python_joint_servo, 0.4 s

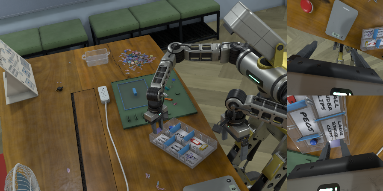R joints 93 35 -106 82 -85 77 -64, 512 -183 60, 0 0 -100, 93 36 0, 31. L joints 126 59 -103 105 112 -103 46, 397 282 281, 0 0 -100, 0 -100 0, 110. Torso joints 318. Base. Camera 979 1120 1238, -25 -78 -57, -92 37 -10
right.servo_j([1.631, 0.602, -1.843, 1.437, -1.486, 1.343, -1.122])
right.gripper.move(0.031)
left.servo_j([2.195, 1.036, -1.794, 1.825, 1.956, -1.799, 0.798])
left.gripper.move(0.110)
torso.move(0.318)
base.move(0.000, 0.000, 0.000)

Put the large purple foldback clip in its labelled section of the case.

right.servo_j([1.581, 0.586, -1.893, 1.414, -1.516, 1.258, -1.120])
right.gripper.move(0.000)
